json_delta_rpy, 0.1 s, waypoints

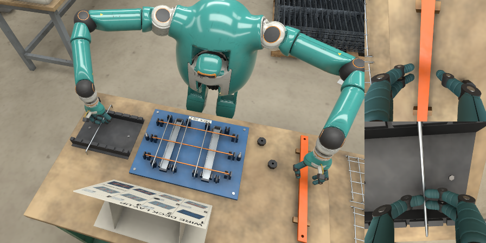R 421 -445 26, 0 0 -100, 0 -100 0, 1, tips 0 -10 129, 12 7 130, -12 7 130. L 486 465 58, 16 0 -99, 0 -100 0, 44, tips 0 31 145, 12 -30 147, -12 -30 147. Base. Camera 1001 147 1045, -54 -18 -82, -26 96 -4

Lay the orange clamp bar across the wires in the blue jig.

{"right": {"position": {"x": -0.1, "y": 0.1, "z": 4.8}, "thumb": {"thumb_x": 0.0, "thumb_y": 3.4, "thumb_z": -1.3}, "index": {"index_x": 0.0, "index_y": -2.2, "index_z": -1.1}, "middle": {"middle_x": 0.0, "middle_y": -2.2, "middle_z": -0.6}}, "left": {"position": {"x": 0.6, "y": 0.0, "z": 0.2}, "grip": 0.34, "thumb": {"thumb_x": 0.0, "thumb_y": -0.4, "thumb_z": 0.3}, "index": {"index_x": 0.0, "index_y": 0.4, "index_z": -0.1}, "middle": {"middle_x": 0.0, "middle_y": 0.3, "middle_z": -0.1}}, "base": {"forward": -0.1, "left": -0.1, "turn_left": 0.0}}
